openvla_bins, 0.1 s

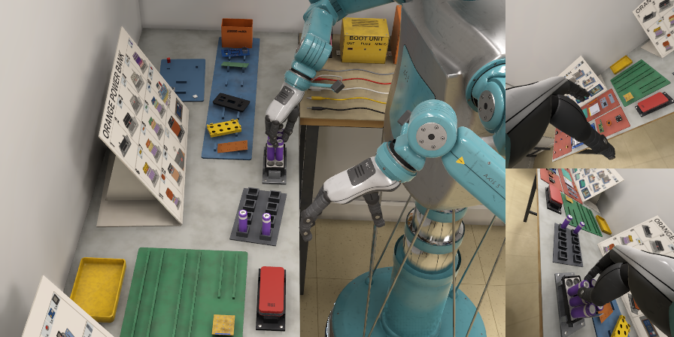R 64 -66 1687, -4 75 66, -73 43 -53, 6, tips 15 31 124, 16 61 125, 7 45 63. L 142 88 1120, -1 74 67, 99 -10 13, 96, tips 15 12 123, 21 -106 124, 4 -106 125. Base. Camera 1997, 1 -74 -67

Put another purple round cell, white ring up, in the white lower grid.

128 128 128 128 128 128 24 128 128 128 128 129 128 128 128 128 128 128 128 128 128 128 255 128 128 128 128 128 128 128 128 128 128 128 128
